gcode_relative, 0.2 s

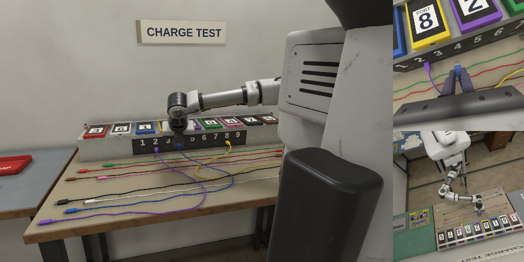R 817 30 74, 55 -16 -82, -28 -96 1, 15. Base. Camera 54 271 410, 87 -36 -33, -38 -92 0

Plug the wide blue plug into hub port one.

G91 G1 X8.1 Y52.4 Z-3.9 A-0.2 B-0.5 C3.7 S0.0
